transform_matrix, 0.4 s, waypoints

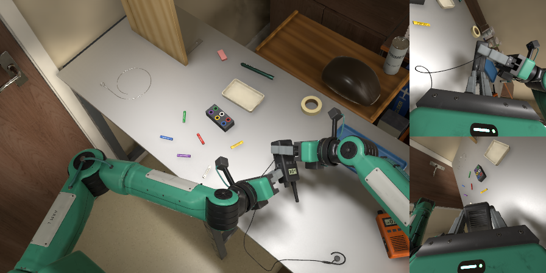R 553 -321 131, 34 76 -55, 40 -65 -65, 55. L 475 -298 140, 64 -57 -52, -12 -74 66, 9. Camera 19 -267 1149, 49 13 -86, 6 -99 -12
right matrix: 0.852 0.399 0.340 0.553 -0.003 -0.646 0.763 -0.321 0.524 -0.651 -0.549 0.131; gripper: 0.055
left matrix: 0.762 -0.116 0.637 0.475 0.363 -0.738 -0.569 -0.298 0.536 0.665 -0.521 0.140; gripper: 0.009

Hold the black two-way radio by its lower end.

right matrix: 0.869 0.365 0.335 0.551 -0.024 -0.644 0.765 -0.317 0.495 -0.673 -0.550 0.134; gripper: 0.043
left matrix: 0.762 -0.119 0.636 0.479 0.361 -0.739 -0.569 -0.303 0.538 0.663 -0.520 0.133; gripper: 0.000
